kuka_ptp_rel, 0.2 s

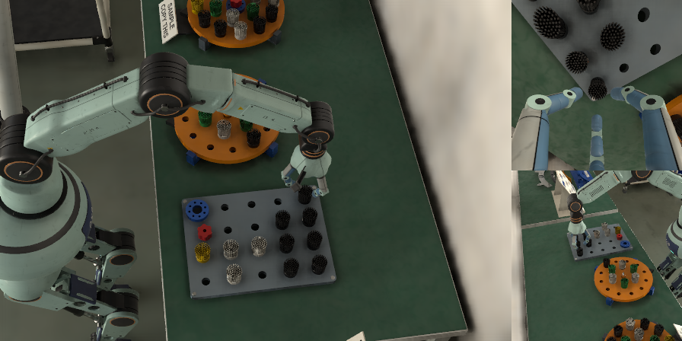R joints 4 42 70 1 58 -122, 601 -44 95, 1 0 -100, -45 89 0, 49, tips 0 -32 147, 28 16 146, -29 17 146. Torso joints 247. Base. Camera 310 -954 1649, 9 52 -85, 99 -13 3

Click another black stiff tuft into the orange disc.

PTP_REL {A1 -0.03, A2 0.45, A3 0.37, A4 0.01, A5 -0.82, A6 0.02}
GRIP(47.7)
SET_thumb({thumb_x 0.0, thumb_y 2.5, thumb_z 0.0})
SET_index({index_x -2.9, index_y -1.4, index_z -0.1})
SET_middle({middle_x 2.2, middle_y -1.1, middle_z 0.0})
